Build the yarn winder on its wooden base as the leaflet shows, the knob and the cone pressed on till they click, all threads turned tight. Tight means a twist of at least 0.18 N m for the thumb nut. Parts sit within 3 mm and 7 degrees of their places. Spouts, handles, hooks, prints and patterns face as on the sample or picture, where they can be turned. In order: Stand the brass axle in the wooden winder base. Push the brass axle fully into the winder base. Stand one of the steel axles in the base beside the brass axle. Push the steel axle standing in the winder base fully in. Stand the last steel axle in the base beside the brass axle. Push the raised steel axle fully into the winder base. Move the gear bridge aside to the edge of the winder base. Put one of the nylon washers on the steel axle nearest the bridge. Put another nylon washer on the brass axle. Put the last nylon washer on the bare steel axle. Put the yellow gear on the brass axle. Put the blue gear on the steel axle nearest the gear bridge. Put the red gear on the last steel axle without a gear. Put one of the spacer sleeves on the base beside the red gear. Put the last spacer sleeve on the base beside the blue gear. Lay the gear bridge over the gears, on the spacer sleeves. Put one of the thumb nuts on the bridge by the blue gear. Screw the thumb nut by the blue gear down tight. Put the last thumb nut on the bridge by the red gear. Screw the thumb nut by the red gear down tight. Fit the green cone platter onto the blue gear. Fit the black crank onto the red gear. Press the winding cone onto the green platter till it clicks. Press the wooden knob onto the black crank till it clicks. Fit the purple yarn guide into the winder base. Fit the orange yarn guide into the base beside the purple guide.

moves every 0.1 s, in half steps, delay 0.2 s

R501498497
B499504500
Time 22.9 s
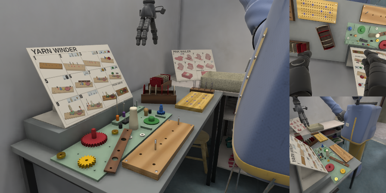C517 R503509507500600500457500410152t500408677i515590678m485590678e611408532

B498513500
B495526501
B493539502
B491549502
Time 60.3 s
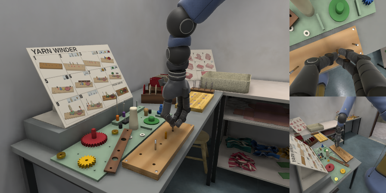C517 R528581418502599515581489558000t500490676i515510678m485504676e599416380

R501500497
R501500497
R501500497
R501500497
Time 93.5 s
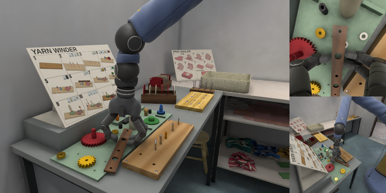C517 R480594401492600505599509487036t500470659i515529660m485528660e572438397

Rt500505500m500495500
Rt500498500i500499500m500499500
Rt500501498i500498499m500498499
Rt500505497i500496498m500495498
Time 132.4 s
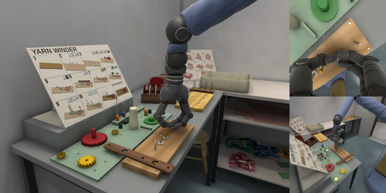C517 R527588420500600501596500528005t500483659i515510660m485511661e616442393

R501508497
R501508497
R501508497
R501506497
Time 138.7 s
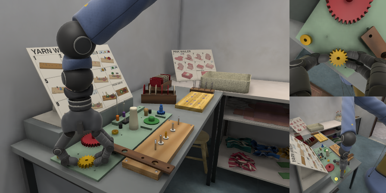C517 R455596370500600500598500518044t500466659i515533660m485533660e540440391

R499494498m500492498
R502484499
R504472500
R519456505
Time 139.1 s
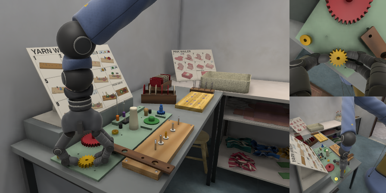C517 R455595371500600500598500518042t500467659i515532660m485532660e540440391

R536448514
R560448528
R582456539e600498521
R595468545e610510524
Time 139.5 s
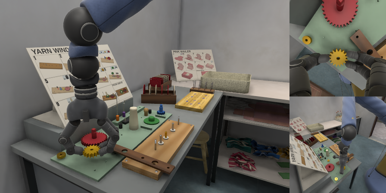C517 R460586373500600500598500518042t500467659i515532660m485532660e547436391

R598478548e614516522
R597482546e610522517
R598482548501502497500
R593482545
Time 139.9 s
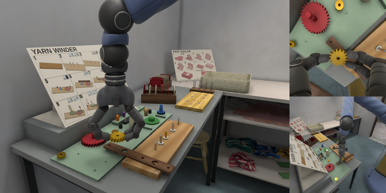C517 R480581384499600500598501518042t500467659i515532660m485532660e571436396

R588482543
R582486539
R577490539
R572496536501502497500e570514492
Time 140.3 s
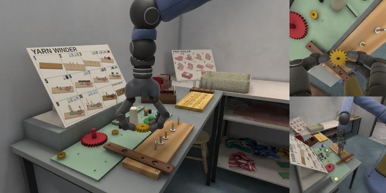C517 R500577394499600500599501517042t500467659i515532660m485532660e596442398

R567512534e557512493
R558526529e544520498
R539534517
R517530506
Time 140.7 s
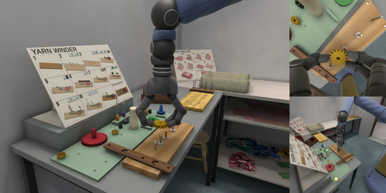C517 R514579402500600500599500516042t500467659i515532660m485532660e613446396

R504516500
R501502497
hold
hold
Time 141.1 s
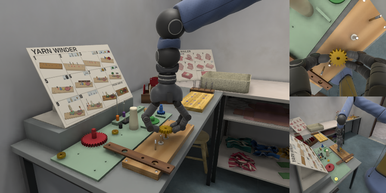C517 R518584404501600500599499516042t500467659i515532660m485532660e616450397

hold
R502498499500494500500
R503498501502490499500
R503498501502490499500
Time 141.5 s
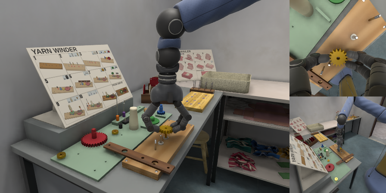C517 R518584404501600500599499516042t500467659i515532660m485532660e616450397

R503500501
R503502501500498500500
R502502499
R501502497
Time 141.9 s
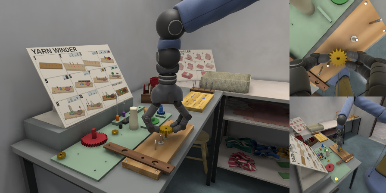C517 R519585404501600501598499522042t500467659i515532660m485532660e615449397

R501502497
R501502497
R501504497
R501506497
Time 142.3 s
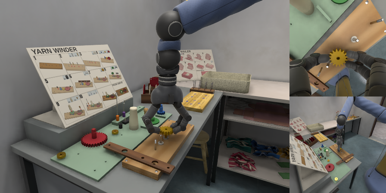C517 R519586405501600501598499522042t500467659i515532660m485532660e615450397

R501506497
R501508497
R501508497
R501508497
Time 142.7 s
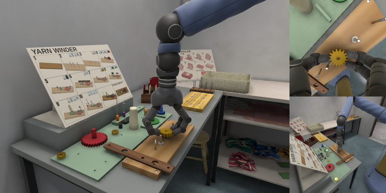C517 R519588405501600501598499522042t500467659i515532660m485532660e615451398

R501508497
R501506497
R501504497
R501502497
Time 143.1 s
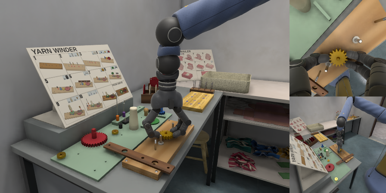C517 R519590404501600501598499522042t500467659i515532660m485532660e614452399

R501502497
R501502497
hold
R501502497
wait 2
R501498497t500510496i500491498m500491497
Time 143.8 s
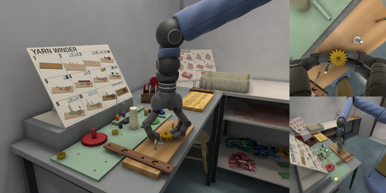C517 R519591404501600501598499522042t500467658i515532660m485532660e614453399

Rt500509497i500493499m500492498
R501498497t500503499i500497499m500497499
Rt500499500i500501500m500501500
Rt500498500i500502500m500502500
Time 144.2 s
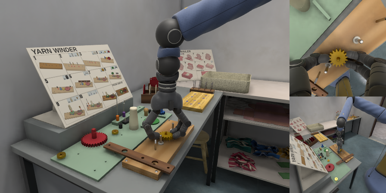C517 R519591404501600501598499522042t500467658i515532660m485532660e614453399

Rt500497501i500503502m500503502
Rt500496504i500504504m500504504
hold
Rt500499502
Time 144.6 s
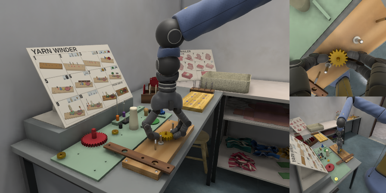C517 R519591404501600501598499522048t500464659i515535661m485535661e614453399

R501494497
R501482497
R501466502
R499450520500508500500
R499442541500520500500t500505497i500496496m500496496
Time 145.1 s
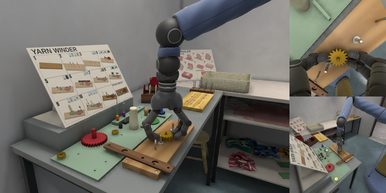C517 R519590404501600501598499522053t500462662i515537664m485537664e615452399

R500450566500528500500t500513497i500488496m500488496
R501466585499534498500i500488497m500488497
R503482589499538498500t500507499i500490499m500490499
R501490585501538497500t500503500
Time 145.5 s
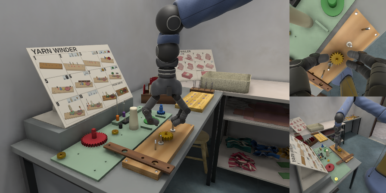C517 R519579413501600501600499510042t500467660i515533661m485533661e617448396

R501492579502538499500t500504499i500500499m500500499
R501492575502538499500t500507498i500499499m500499499
R502492577502538499500t500498499i500499500m500499500
R502492577501538497500t500501498i500495499m500495499
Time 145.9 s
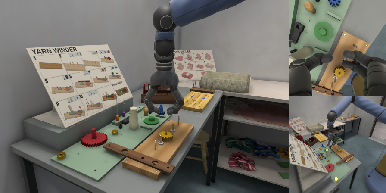C517 R519577432502600499598498482025t500476659i515523660m485523660e613449398

R502492577501538497500t500499501i500498501m500498501
R501492579502538499500t500503499i500498499m500498499
R501496585502538499500t500499501i500501501m500501501
R503502589502536499500t500499501
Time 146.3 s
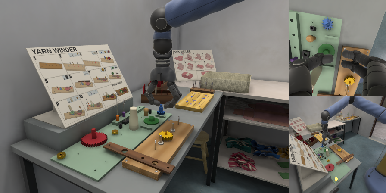C517 R519576449503600498589496455020t500478657i515521659m485521659e607451400

R502516583502532499500
R502530570500526500500
R502534544502518499500
R500530517503510501500
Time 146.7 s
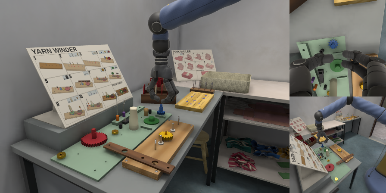C517 R519578467503600497574496433021t500477658i515521660m485521660e598453403

R503516501
R503502497
hold
hold
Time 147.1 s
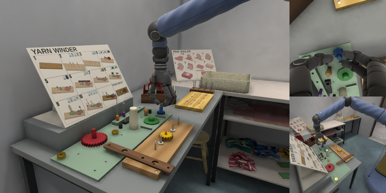C517 R519585473503600497568496427022t500477659i515521660m485521660e594457405

R499510496502500499500
R498524494
R500526494
R500518496
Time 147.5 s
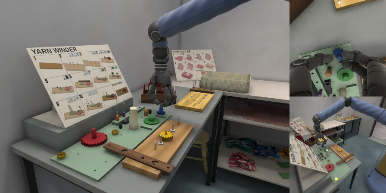C517 R519585473503600497568496427022t500477659i515521660m485521660e594458405

R501506497
R501500497
hold
Rt500505500i500495500m500495500
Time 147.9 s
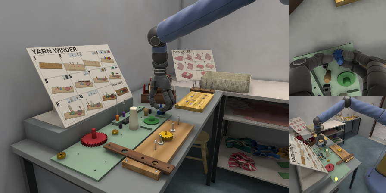C517 R519591473503600498568496427022t500477659i515521660m485521660e593460406

hold
Rt500505500i500495500m500495500
Rt500503500i500495500m500495500
Rt500503500i500495500m500495500
Rt500503500i500495500m500495500
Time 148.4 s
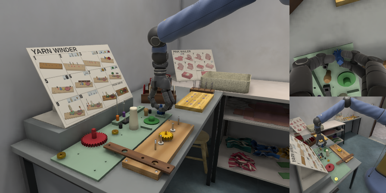C517 R519591473503600498568496427012t500482658i515517660m485517660e593460406

Rt500499500i500499500m500495500
Rt500501499i500498499m500499499
Rt500506496i500495497m500496497
Rt500509495i500493496m500495496
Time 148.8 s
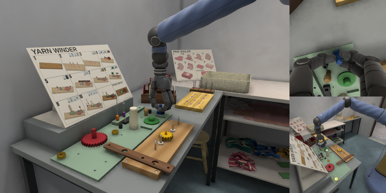C517 R519591473503600498568496427006t500483659i515513661m485512661e593460406

hold
Ri500494497m500494497
Rt500507497
hold
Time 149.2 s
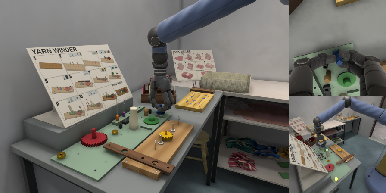C517 R519591473503600498568496427003t500485657i515511659m485511659e593460406

hold
R502484495
R502470493502502499500
R499456481502504499500
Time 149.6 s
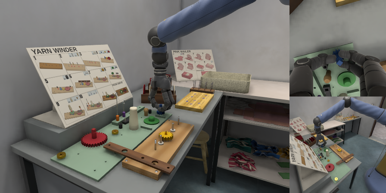C517 R519591473503600498568496427003t500486658i515511659m485511659e593460406

R499448464499508498500
R497448437499512498500
R494454414500516500500t500507496i500494497m500493497e545502495
R495466399498520501500t500508496i500493497m500492497e544494491
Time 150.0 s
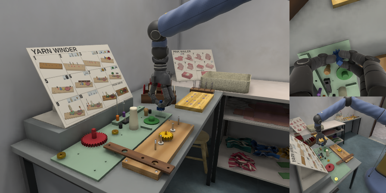C517 R518583470503600498566497425003t500486658i515511659m485511659e596456404

R495474393498522501500t500509495i500492496m500491496e531478486
R492478391497524499500t500510494i500492496m500491495e525480486
R492480391497526499500t500511494i500492496m500490495e518472485
R495480393497526499500e518476486
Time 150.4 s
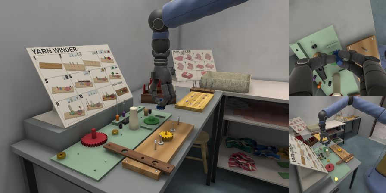C517 R517576450502600498555497416002t500486658i515510659m485511660e607453401

R495478393497526499500e522492491
R494480391498524501500e525508497
R494482391498524501500e517502495
R492486391498522501500e501472487
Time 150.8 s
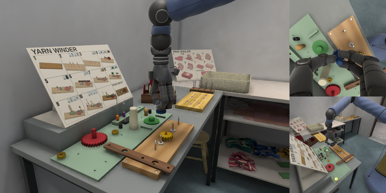C517 R515572428502600498538497408001t500486658i515509659m485511660e612448398

R493494393497520499500e493470488
R495510410497516499500e494496500
R495528433497512499500
R498536462
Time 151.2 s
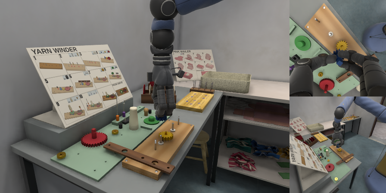C517 R514570406502600498522498403001t500487658i515509659m485511660e614444395

R500530483498504501500t500509495i500494498m500491495
R500514494t500507496i500496499m500492496
hold
R500496496
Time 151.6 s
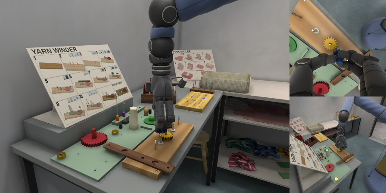C517 R513577397502600498516497401001t500486658i515509659m485511660e612447397

hold
R501498497498500501500
R501498497497504503500
R503500497495506504500
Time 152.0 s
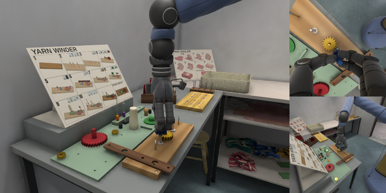C517 R513577396502600497516497401001t500486658i515510659m485511660e612447397

R503500497497506503500
R503502497498506501500
R501502497498504501500
R501502497
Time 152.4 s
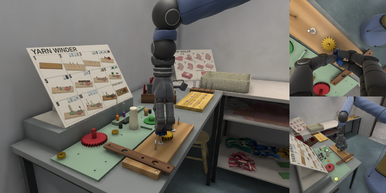C517 R514578396499600494513495401001t500486658i515510659m485511660e616450398

R501502497
R501502497
R501502497
R501502497
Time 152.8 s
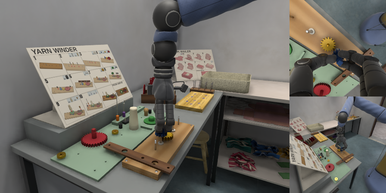C517 R514579396499600493511494401001t500486658i515510659m485511660e616452398

R501506497
R501508497
R503512497t500509496i500494498m500491495
R503508497t500507497i500496498m500492496
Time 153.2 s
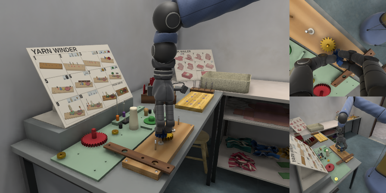C517 R514580396499600494511494401001t500486658i515510659m485511660e616452399

R501506497
R501504497
R501502497t500507496
R501502497
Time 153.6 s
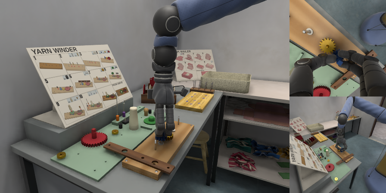C517 R514583396499600493511494401001t500486658i515509660m485511660e616454399

R501506497
R501508497
R501508497
R501508497
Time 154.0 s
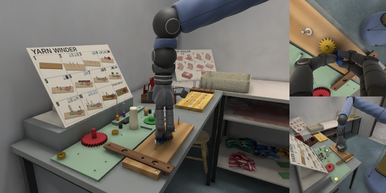C517 R514584396499600494511494401001t500486658i515510660m485511660e615455400

R501506497
R501504497t500508496i500495498m500491495
Rt500509495i500494497
R501502497t500510494m500490494
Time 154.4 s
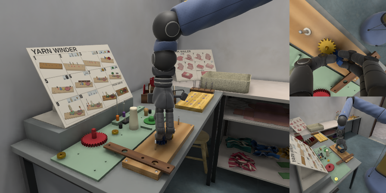C517 R514586396499600493511494401001t500486658i515510660m485511660e615456400

Ri500493496m500489494
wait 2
R501498497
R501496497t500508496i500495498m500492496
Rt500503499i500498500m500497499
Rt500499500i500501500m500501500
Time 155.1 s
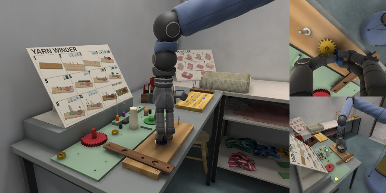C517 R514586396499600493511493401001t500486658i515509659m485511660e616456400

Rt500498500i500502500m500502500
Rt500497499i500503499m500503499
Rt500496500i500504500m500505500
Rt500491500i500511500m500510500
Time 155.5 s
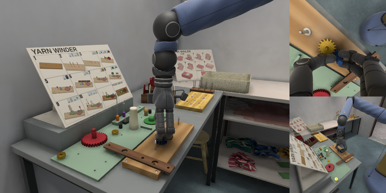C517 R514586396499600493511494401005t500484658i515511660m485512660e615456400

Rt500495500i500512500m500511500
Rt500497500i500510500m500508500
Ri500503500
R500496496i500499500m500502501
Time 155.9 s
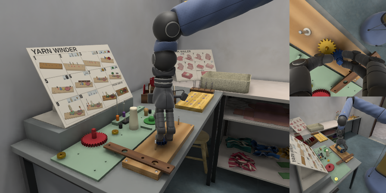C517 R514586396499600493511494401022t500477658i515522660m485521659e615456400

R500486496m500500501
R499474498
R497456499m500498500
R493444498i500499501m500498500
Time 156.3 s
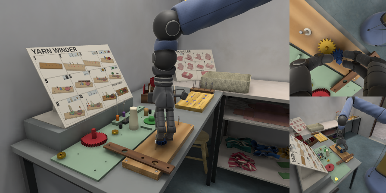C517 R514585396499600494511494401024t500477658i515522660m485524660e615456400

R467440504502504499500m500498500
R440446511502510499500e442454495
R423468513499512498500e409430488
R417488513500512500500e399436488
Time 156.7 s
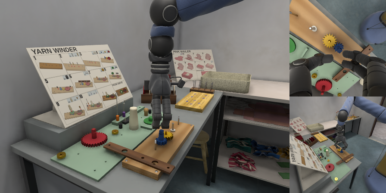C517 R509574397499600494509495401022t500477658i515521660m485522660e614449398

R411498515502512499500
R408502517503516501500
R404504518501516502500
R401504517501516502500
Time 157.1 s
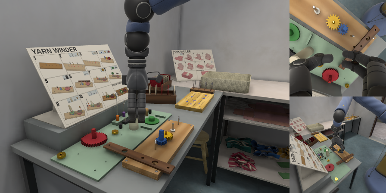C517 R490572400500600495500495400022t500477658i515521660m485521660e592436395

R397506516501516502500
R398510518503516501500
R408520517503514501500e406528502
R424534515503512501500e425542510
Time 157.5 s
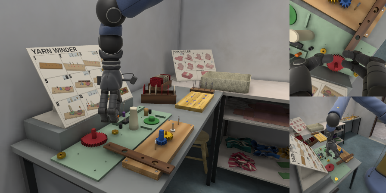C517 R469574404500600495488495401022t500477658i515521660m485521660e570434395

R451542511501508502500
R474538506501506502500
R494524500
hold
